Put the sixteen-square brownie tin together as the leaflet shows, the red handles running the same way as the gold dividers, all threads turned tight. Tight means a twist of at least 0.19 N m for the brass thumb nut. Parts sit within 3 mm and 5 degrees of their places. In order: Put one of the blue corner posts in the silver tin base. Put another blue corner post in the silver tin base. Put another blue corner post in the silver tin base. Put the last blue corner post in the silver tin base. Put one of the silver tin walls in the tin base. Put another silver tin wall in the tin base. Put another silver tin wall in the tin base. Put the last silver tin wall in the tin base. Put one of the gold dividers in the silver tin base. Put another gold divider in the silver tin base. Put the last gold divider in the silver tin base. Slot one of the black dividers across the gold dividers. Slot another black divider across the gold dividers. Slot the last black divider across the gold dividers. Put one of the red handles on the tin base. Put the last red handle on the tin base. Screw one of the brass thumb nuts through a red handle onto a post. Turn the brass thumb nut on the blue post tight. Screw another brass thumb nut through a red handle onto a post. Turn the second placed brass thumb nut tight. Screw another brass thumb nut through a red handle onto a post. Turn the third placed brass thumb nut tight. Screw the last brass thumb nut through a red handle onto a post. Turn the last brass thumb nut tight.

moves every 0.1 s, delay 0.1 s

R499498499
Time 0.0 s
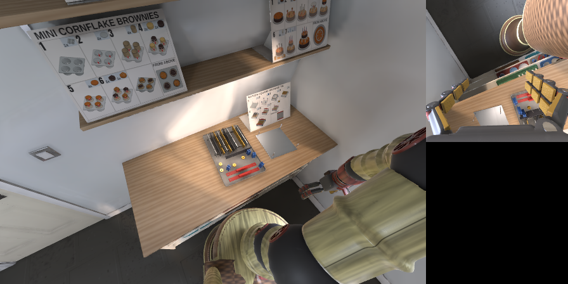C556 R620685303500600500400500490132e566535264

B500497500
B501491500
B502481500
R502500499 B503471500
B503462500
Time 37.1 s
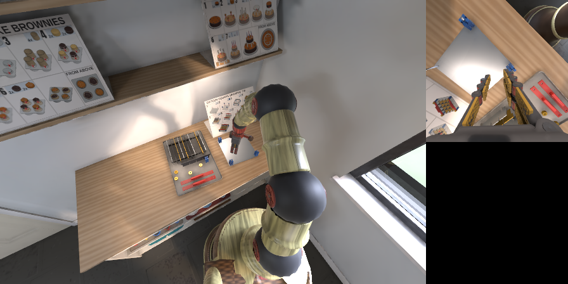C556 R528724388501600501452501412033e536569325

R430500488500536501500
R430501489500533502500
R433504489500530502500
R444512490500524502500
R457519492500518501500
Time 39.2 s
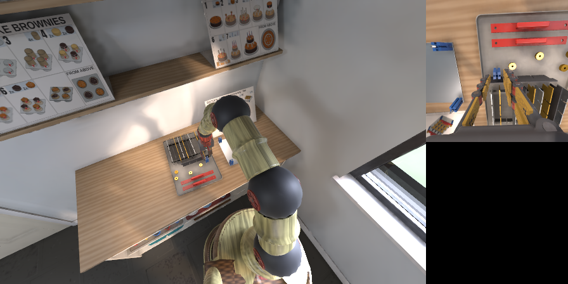C556 R488735382500600500408500462033e512579326

R503527498
R501520500501500500478
R501510499
hold
hold
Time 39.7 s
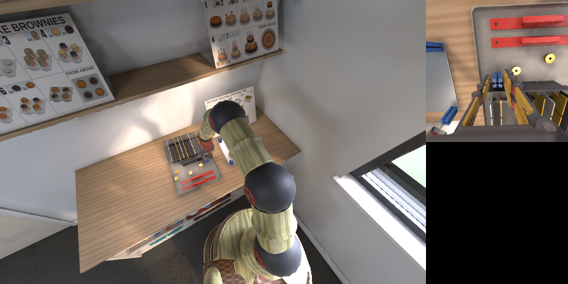C556 R489745381501600500408501462033e511585329

hold
hold
hold
hold
hold
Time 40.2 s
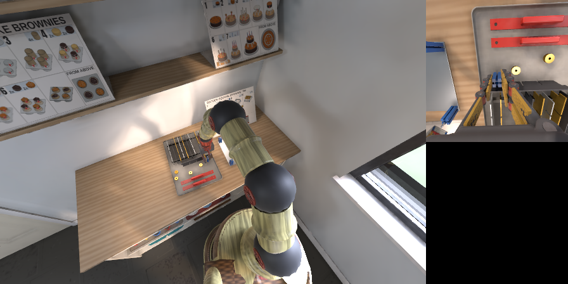C556 R489744381501600500408501462021e511585329

hold
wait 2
R501488499
R501477499
R501466499
R501462498
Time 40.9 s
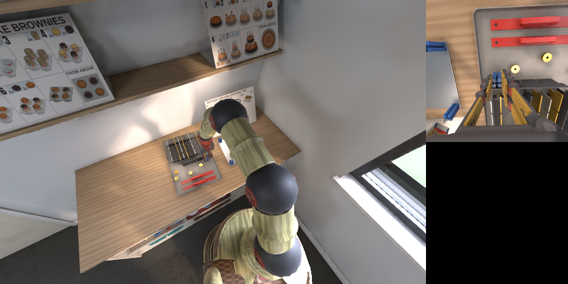C556 R489739381500600501408501462021e512579326

R501459499
R504461502
R518466513
R534472526
R547482539
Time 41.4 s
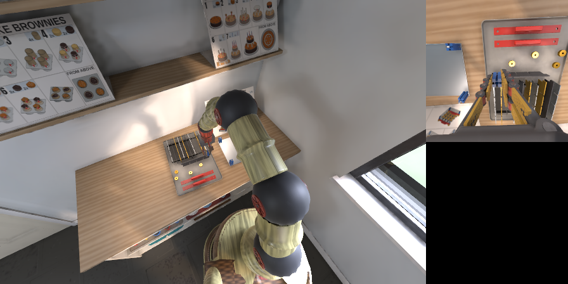C556 R493720385500600501408501462021e519568323

R554492543499501500500
R555497545
R555498544
R555497544
R555497543502501499500
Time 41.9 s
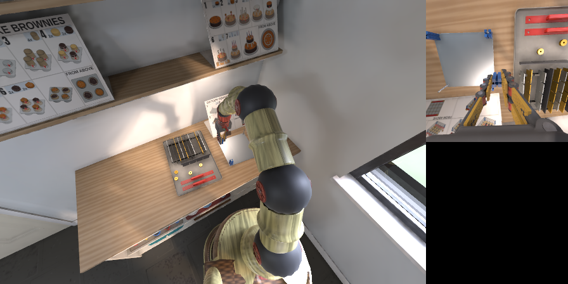C556 R520717407500600499407499462021e534575333

R555498544
R556499545
R556500545
R554503543
R546509537
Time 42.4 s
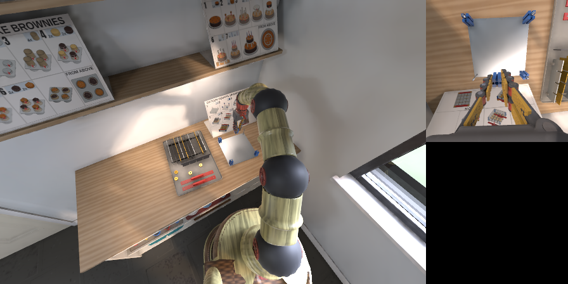C556 R548718431500600499407500463021e549590344

R536514529
R522515517
R509513507
R501507501
hold
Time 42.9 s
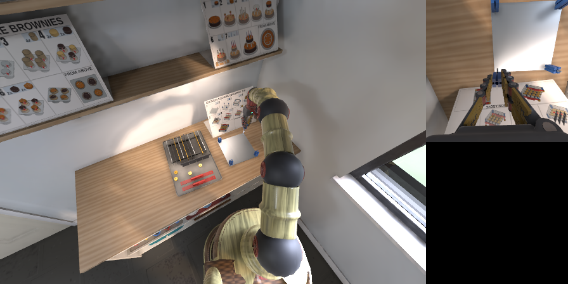C556 R562725441500600500407500463021e554602349

hold
R499498499500501500500
hold
hold
hold
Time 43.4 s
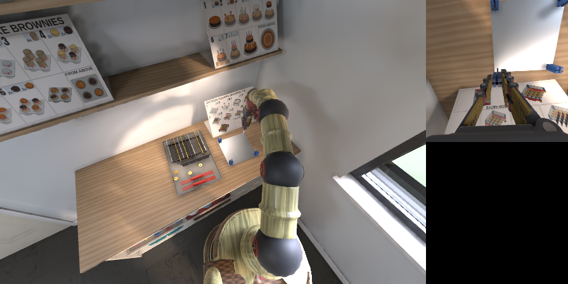C556 R561725442500600500407500464021e554602350

hold
R499497497
R498497497
hold
hold
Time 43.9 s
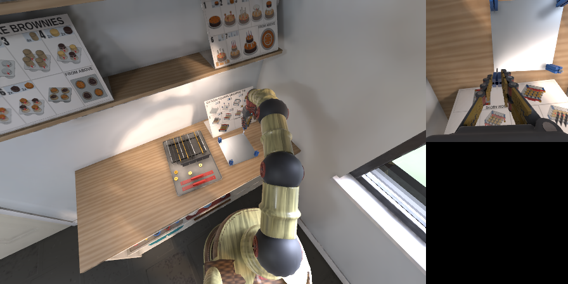C556 R561725441500600500407501464021e554602349

hold
R500499499
R499500498
R499502498
R499503498
R500504499
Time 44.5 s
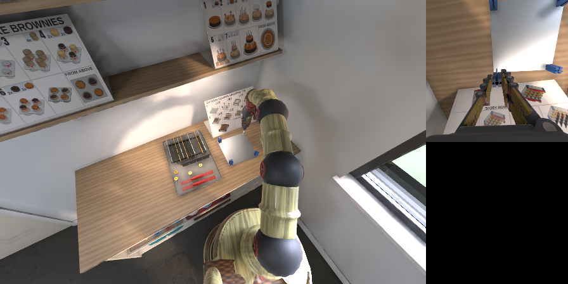C556 R561726441500600500407500464021e553603350

R500504499
R500504498
R500504498
R499504498
R499504498
